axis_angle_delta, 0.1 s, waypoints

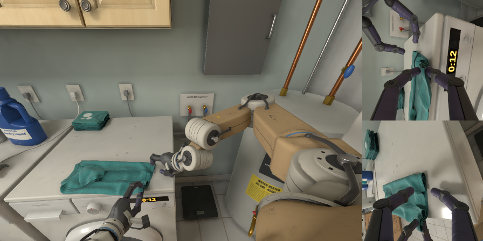R 429 -274 42, 71 9 -69, -63 -34 -70, 32, tips 0 -25 146, 0 23 146. L 407 -179 24, 53 -77 -34, -35 17 -92, 6, tips 0 12 146, 0 -11 147. Base. Head -45 31. Camera 89 -65 499, 60 -60 -52, -70 -71 0

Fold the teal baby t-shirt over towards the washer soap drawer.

right position: 0.0 0.0 0.0; rotation: -0.38 0.21 0.90 0.4; gripper: 3.2; thumb: 0.0 0.0 0.0; index: 0.0 -0.1 0.0
left position: -0.1 0.0 -0.2; rotation: -0.61 -0.64 -0.47 0.6; gripper: 0.0; thumb: 0.0 -0.8 0.0; index: 0.0 0.8 0.0
base: 0.0 0.0 0.0
head: 0.2 0.1
